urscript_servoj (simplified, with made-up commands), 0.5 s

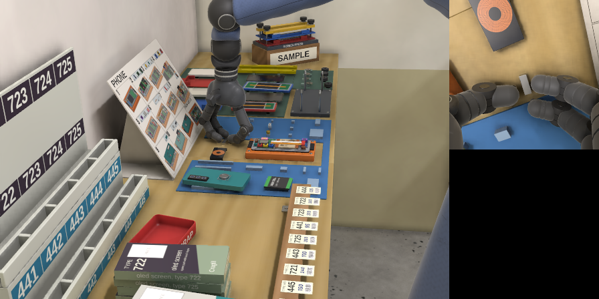R joints 107 31 -122 78 -69 18 128, 928 -282 2, 3 0 -100, 99 15 3, 11, tips 0 -17 159, 15 17 160, -15 15 160. Torso joints 549. Camera -144 774 657, 65 -64 -41, -71 -70 -4
servoj([1.8759, 0.5334, -2.1344, 1.3577, -1.1993, 0.3127, 2.2355])
rq_move(237)
set_thumb([0.000, -0.017, 0.159])
set_index([0.015, 0.017, 0.160])
set_middle([-0.015, 0.015, 0.160])
set_torso([0.549])

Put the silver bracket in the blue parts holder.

servoj([1.8813, 0.5345, -2.1309, 1.3589, -1.2062, 0.3152, 2.2340])
set_index([0.015, 0.016, 0.160])
set_middle([-0.015, 0.017, 0.160])
